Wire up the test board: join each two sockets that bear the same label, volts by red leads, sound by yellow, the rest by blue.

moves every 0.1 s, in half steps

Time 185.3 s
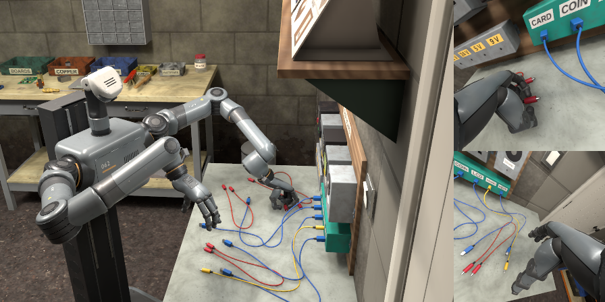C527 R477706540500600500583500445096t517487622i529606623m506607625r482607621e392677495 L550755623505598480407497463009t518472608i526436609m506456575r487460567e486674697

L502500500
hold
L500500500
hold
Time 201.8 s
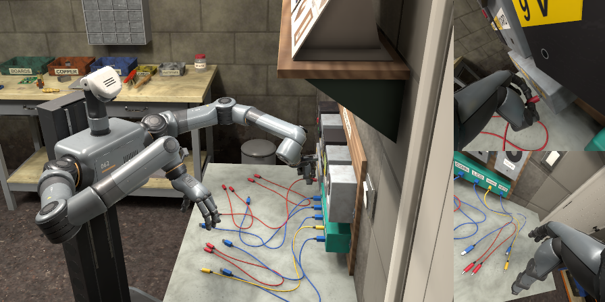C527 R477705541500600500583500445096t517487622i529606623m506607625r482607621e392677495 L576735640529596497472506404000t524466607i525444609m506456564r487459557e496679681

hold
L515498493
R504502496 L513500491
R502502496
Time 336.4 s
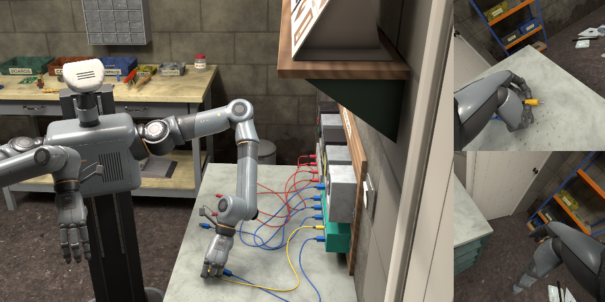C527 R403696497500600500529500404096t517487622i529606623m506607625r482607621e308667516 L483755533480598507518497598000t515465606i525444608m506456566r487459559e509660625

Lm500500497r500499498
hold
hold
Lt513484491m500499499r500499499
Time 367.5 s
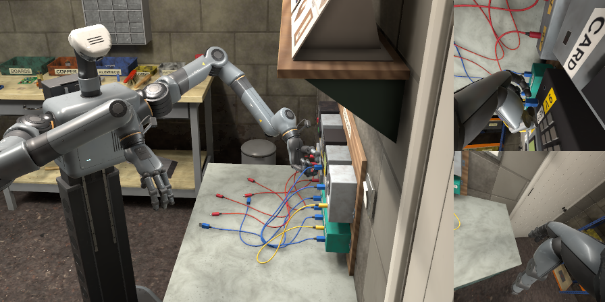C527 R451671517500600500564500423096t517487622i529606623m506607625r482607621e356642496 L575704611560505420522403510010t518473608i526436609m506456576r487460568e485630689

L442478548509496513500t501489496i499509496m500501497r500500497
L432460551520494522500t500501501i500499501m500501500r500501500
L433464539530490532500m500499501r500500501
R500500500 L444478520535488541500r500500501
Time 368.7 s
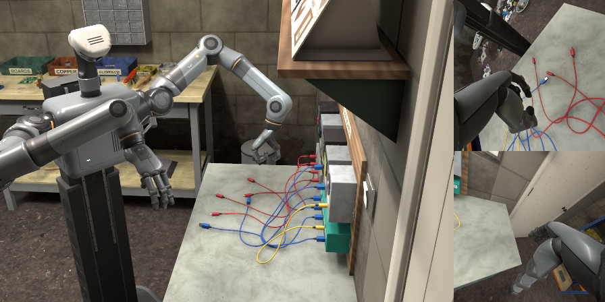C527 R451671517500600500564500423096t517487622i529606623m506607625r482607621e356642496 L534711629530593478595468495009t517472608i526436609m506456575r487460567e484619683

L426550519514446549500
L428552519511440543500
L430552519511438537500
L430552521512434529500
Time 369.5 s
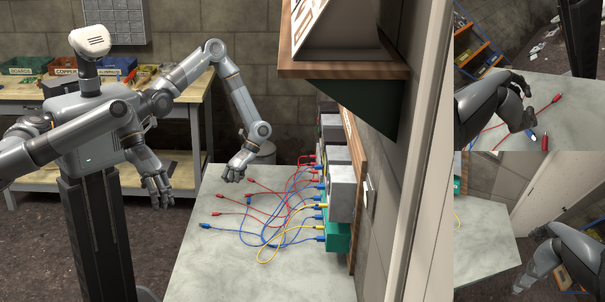C527 R451671517500600500564500423096t517487622i529606623m506607625r482607621e356642496 L501735638489599505563503578009t517472608i526436609m506456575r487460567e484619683

L443560516521442510500
L469562508512468505500
L490556501504490500500
L500530500
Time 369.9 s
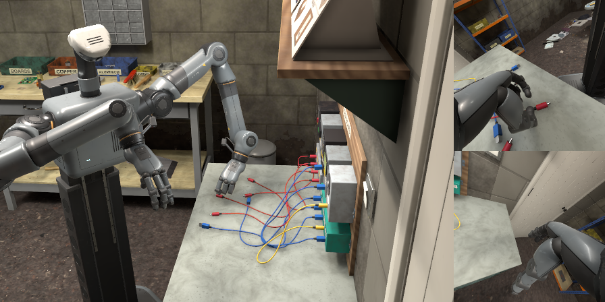C527 R451671517500600500564500423096t517487622i529606623m506607625r482607621e356642496 L493748641482598511538497592009t517472608i526436609m506456575r487460567e486624685

L500508500
hold
hold
hold
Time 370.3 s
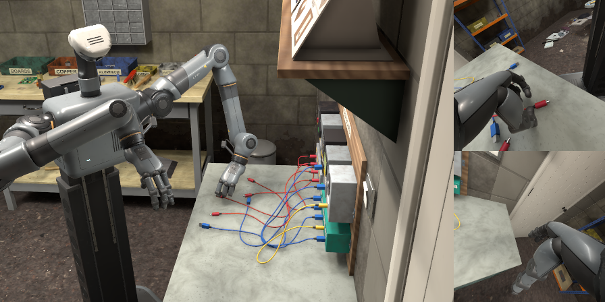C527 R451671517500600500564500423096t517487622i529606623m506607625r482607621e356642496 L493749641482598511539496592009t517472608i526436609m506456575r487460567e486625685

hold
L504500498
hold
hold
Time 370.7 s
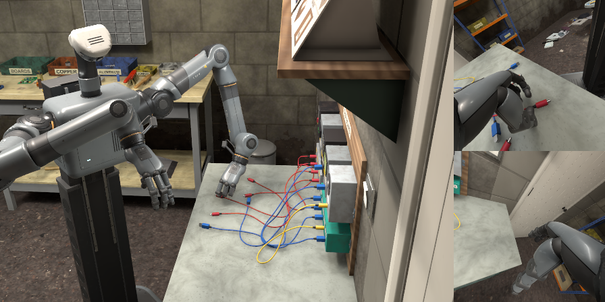C527 R451671517500600500564500423096t517487622i529606623m506607625r482607621e356642496 L494749641482598511539496592009t517472608i526436609m506456575r487460567e486625685

hold
L498500502
L496504504500498500500
L494508504
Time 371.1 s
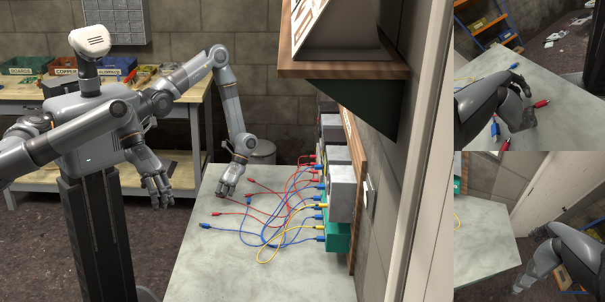C527 R451671517500600500564500423096t517487622i529606623m506607625r482607621e356642496 L493749641482598511538496592009t517472608i526436609m506456575r487460567e486625685

L492508503500498500500
L492508505
L492508505500498500500
L494506506500498500500
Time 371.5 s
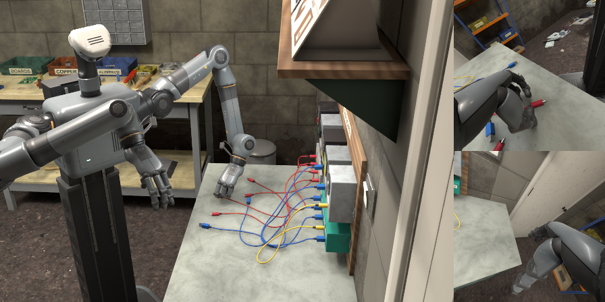C527 R451671517500600500564500423096t517487622i529606623m506607625r482607621e356642496 L491751642482598511537496593009t517472608i526436609m506456575r487460567e486626685

L496506504
L498508502
L500510500
L500510500
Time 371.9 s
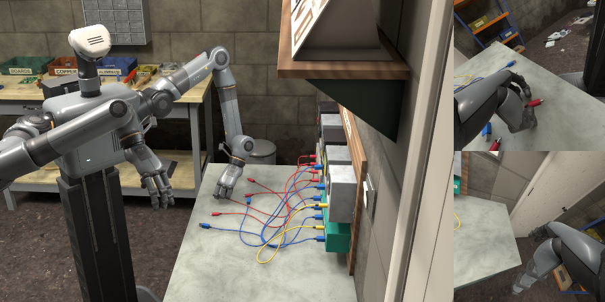C527 R451671517500600500564500423096t517487622i529606623m506607625r482607621e356642496 L491753642482598511537496593009t517472608i526436609m506456575r487460567e487627685

L498510500
L500510500
L500508500
L500508500
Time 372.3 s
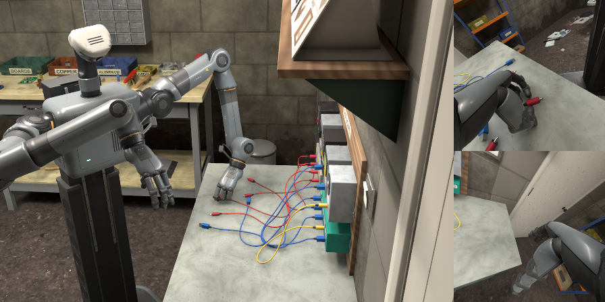C527 R451671517500600500564500423096t517487622i529606623m506607625r482607621e356642496 L491755642482598511537496593009t517472608i526436609m506456575r487460567e488629685

L500510500
L500500500
hold
hold
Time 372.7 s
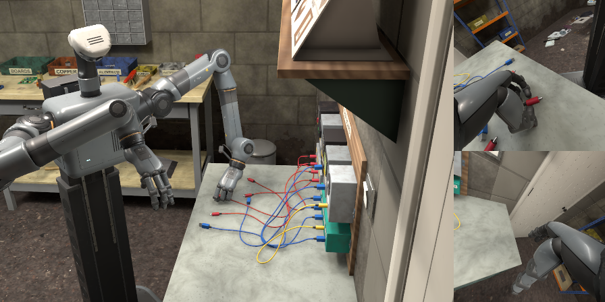C527 R451671517500600500564500423096t517487622i529606623m506607625r482607621e356642496 L491756643482598511537496593009t518472607i526436609m506456575r487460567e488630685

hold
Lt499500500
hold
Lt499499500i500501500
Lt500495500i500504500
hold
Li499505500
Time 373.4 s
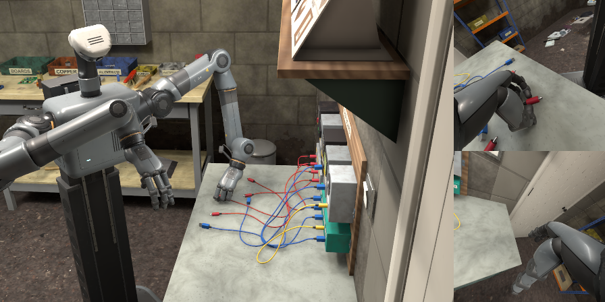C527 R451671517500600500564500423096t517487622i529606623m506607625r482607621e356642496 L491756642482598511537496593004t517468607i525439609m506456575r487460567e488630685

Li500505500
Lt500498500i500502500
Lt501498498i500504497m500500499r500500499
Lt502490494i499510493m500500497r500500497
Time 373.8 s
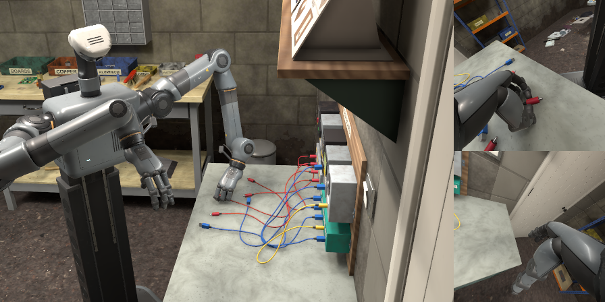C527 R451671517500600500564500423096t517487622i529606623m506607625r482607621e356642496 L491756642482598511537496593001t517467607i525442608m506456574r487460566e488629685

Lt503483491i499516489
Lm500500497r500500497
Lt504483492i499516490m500500497r500500497
Lm500500497r500500497
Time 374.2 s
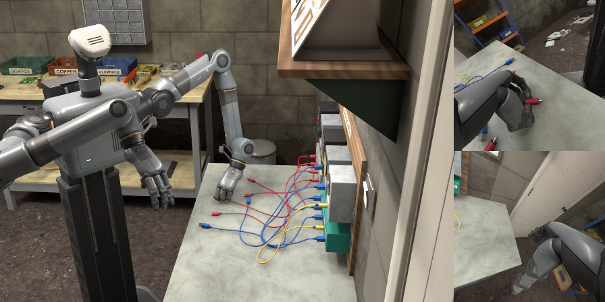C527 R451671517500600500564500423096t517487622i529606623m506607625r482607621e356642496 L491756642482598511537496593000t516465605i525444607m506456570r487460562e488630685

Lm500500497r500500497
Lt505483492i499516490m500500497r500500497
hold
Lm500500497r500499498
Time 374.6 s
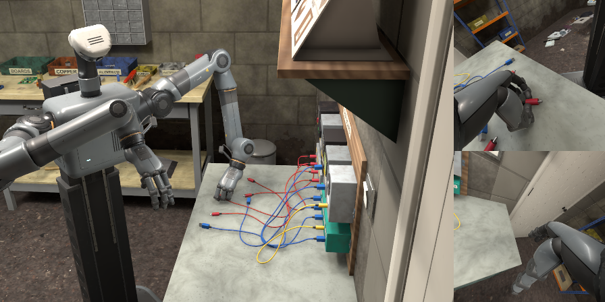C527 R451671517500600500564500423096t517487622i529606623m506607625r482607621e356642496 L491756642482598511537496593000t515464606i525444608m506456567r487460559e488630685

hold
L500498500
Li499517489m500499498r500499498
Lt510484492
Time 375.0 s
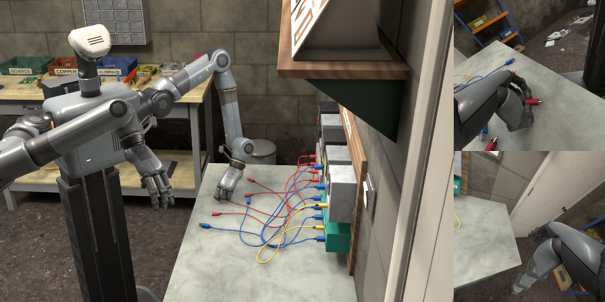C527 R451671517500600500564500423096t517487622i529606623m506607625r482607621e356642496 L491755642482598511537496593000t515464606i525444608m506455564r487458557e488629685

Lt513485492r500499499
hold
Lt511484491
hold
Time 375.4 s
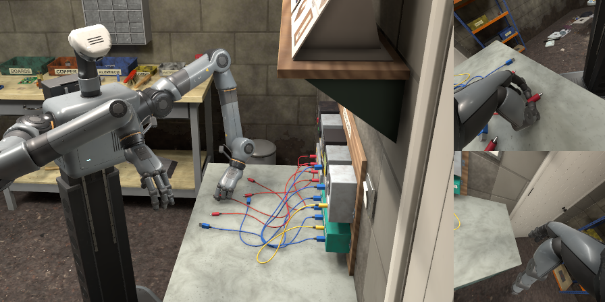C527 R451671517500600500564500423096t517487622i529606623m506607625r482607621e356642496 L491755642482598511537496593000t527466607i525443609m506455563r486458556e488629685

Lt503483492
hold
hold
hold
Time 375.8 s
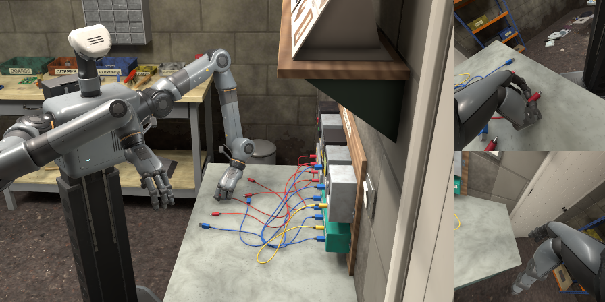C527 R451671517500600500564500423096t517487622i529606623m506607625r482607621e356642496 L491755642482598511537496593001t528466607i525443609m506455563r486457557e488629685

hold
L500470500
L504438494500496500500
L524426468500478500500
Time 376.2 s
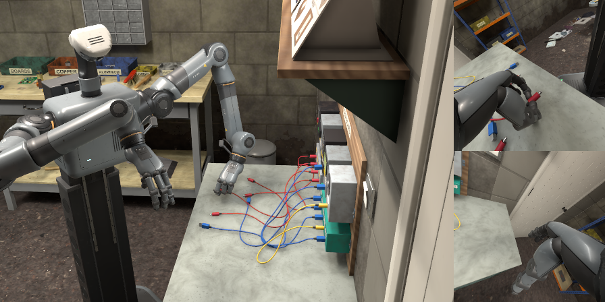C527 R451671517500600500564500423096t517487622i529606623m506607625r482607621e356642496 L492747641482598510534496594001t528466607i525443609m506455563r486457557e485623685

L545428437500456500500
L564436416500440500500
L575446409500430500500
L577448409500426500500
